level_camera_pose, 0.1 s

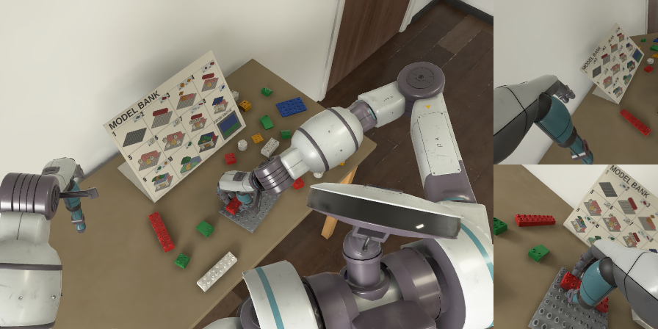R -41 1208 656, 0 100 0, -85 0 53, 29, tips 22 33 153, 29 83 154, 6 82 154. L -398 908 501, 0 100 0, 27 0 -96, 119, tips 22 14 152, 30 -130 154, 6 -130 154. Base. Camera 1240, 0 84 55, 100 0 0
R490802414500600500415500553029t500500500i500500500m500500500 L400727375500600500527500404119t500500500i500500500m500500500 B500500500

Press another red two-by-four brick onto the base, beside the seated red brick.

R490802414500600499415500553032t500499500i500502500m500502500 L401727375
